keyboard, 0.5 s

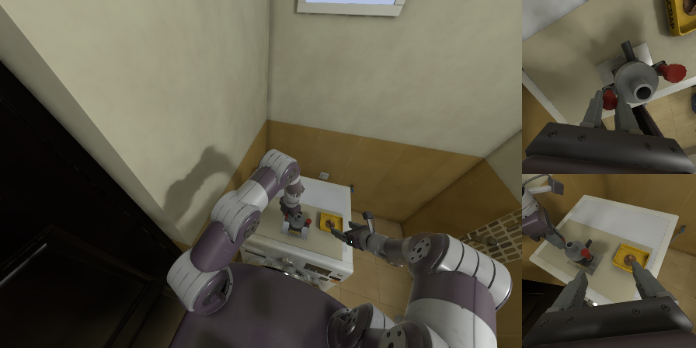R 348 697 329, -22 71 67, 95 0 31, 80. L 137 792 441, 0 100 0, 60 -1 -80, 25. Base. Camera 916, 0 74 68, 100 0 0

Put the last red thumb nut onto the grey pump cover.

L> e40 x24
